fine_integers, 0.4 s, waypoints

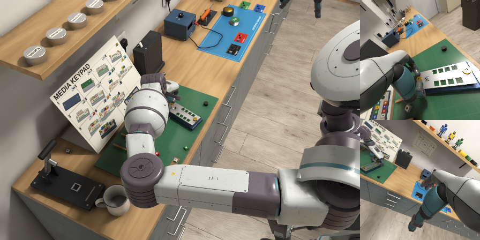R 327 -562 405, 0 0 -100, 100 -9 0, 119, tips 21 -14 152, 30 130 154, 6 130 155. L 712 -165 40, 0 1 -100, -10 99 1, 8, tips 24 -38 133, 27 -76 135, 9 -56 80. Camera 261 696 1097, 27 -58 -77, -90 -43 1
32655,-56151,40495,23205,21172,63,11900,2132,-1360,15191,2993,12959,15360,576,13026,15451,71150,-16533,3970,1616,-31359,-185,790,2427,-3779,13258,2686,-7646,13513,883,-5573,8047

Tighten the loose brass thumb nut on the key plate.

32692,-56101,40478,23202,21173,41,11900,2124,-1353,15192,2996,12954,15362,572,13023,15453,71082,-16302,3865,8976,-30047,-108,713,2427,-3879,13358,2684,-7773,13524,883,-5426,8901
